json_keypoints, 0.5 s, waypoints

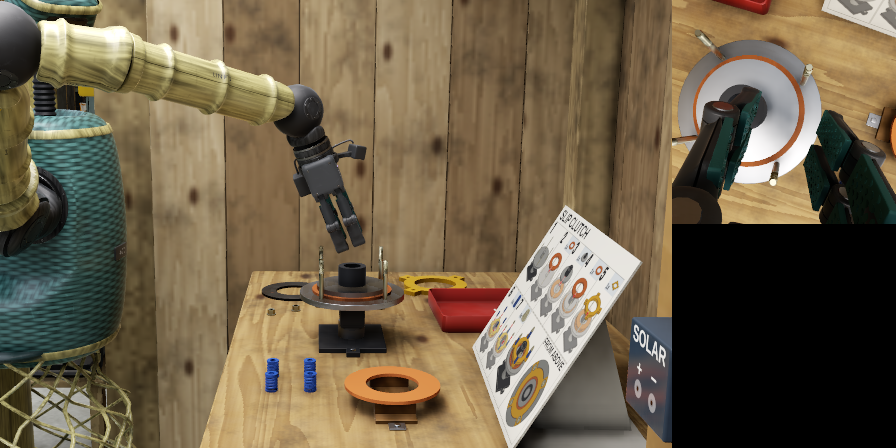R 703 -228 212, 35 19 -92, 19 -97 -12, 47. Base. Camera 881 -1688 512, -13 97 -19, 99 14 1
{"arm": {"points": [661.4, -250.2, 322.5, 696.3, -195.4, 216.2, 709.3, -260.4, 208.0]}, "base": [0.0, 0.0, 0.000]}

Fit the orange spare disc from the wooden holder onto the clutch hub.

{"arm": {"points": [738.4, -423.4, 271.8, 773.4, -368.3, 165.7, 786.0, -433.3, 157.2]}, "base": [0.1, 0.1, 0.000]}
